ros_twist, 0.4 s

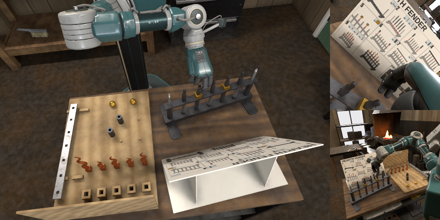R 527 -145 205, -4 -5 -100, 90 -44 -1, 27, tips 16 25 124, 24 66 125, 7 66 126, -10 43 56, -22 41 51. Base. Camera 799 -569 823, -39 36 -85, 72 70 -4

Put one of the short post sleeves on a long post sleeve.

twist: {linear: {x: -0.074, y: -0.141, z: 0.030}, angular: {x: 0.00, y: 0.00, z: -0.09}}
gripper: {position: 0.036}
thumb: {thumb_x: -0.003, thumb_y: 0.001, thumb_z: 0.000}
index: {index_x: 0.000, index_y: 0.007, index_z: 0.000}
middle: {middle_x: 0.000, middle_y: 0.004, middle_z: 0.000}
ring: {ring_x: 0.000, ring_y: -0.002, ring_z: 0.010}
little: {little_x: 0.001, little_y: -0.007, little_z: 0.012}
cmd_vel: {linear: {x: 0.000, y: 0.000}, angular: {z: 0.000}}
